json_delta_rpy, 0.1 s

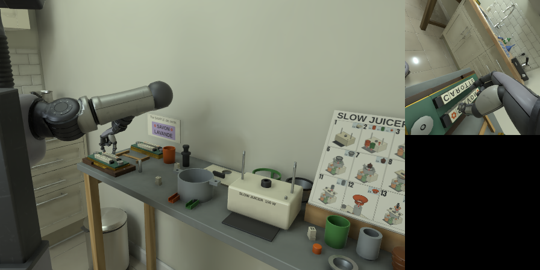R 436 -159 915, 0 -1 -100, 35 94 0, 22, tips 13 16 104, 13 64 105, 5 36 62, -8 34 55. Base. Camera -739 -522 1331, 96 -3 -28, -3 -100 2

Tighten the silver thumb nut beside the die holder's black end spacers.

{"arm": {"position": {"x": -6.1, "y": -6.8, "z": 0.5}, "rotation": {"roll": 0.0, "pitch": 0.0, "yaw": 7.9}}}
